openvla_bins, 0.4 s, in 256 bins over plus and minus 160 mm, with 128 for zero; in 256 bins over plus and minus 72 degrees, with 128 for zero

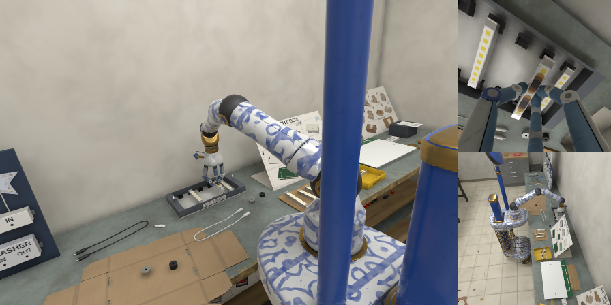R -59 131 1155, 10 92 38, 85 -28 46, 10, tips 0 -21 147, 9 6 145, -4 6 146. Base. Camera 594, -10 -93 -36

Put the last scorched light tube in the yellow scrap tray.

176 88 101 126 109 120 0 128 128 128 129 127 129 126 127 129 128 128 128
